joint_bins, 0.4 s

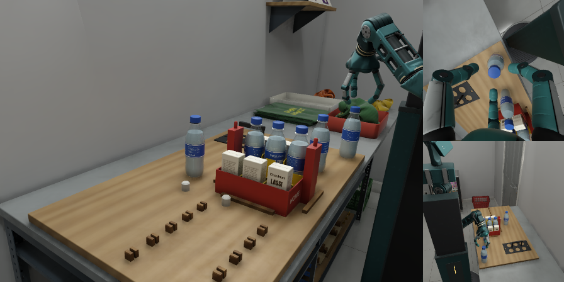R joints 116 -3 135 -29 -92 -157, -123 -243 235, -17 1 -99, 87 47 -14, 63, tips 0 -40 153, 34 20 153, -35 20 153. Torso joints 831. Base. Camera 1046 -82 434, -80 -50 -32, -54 84 3

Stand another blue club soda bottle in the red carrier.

127 122 119 127 141 136 91 128 133 128 125 125 128 132 126 128 128 128 128 128
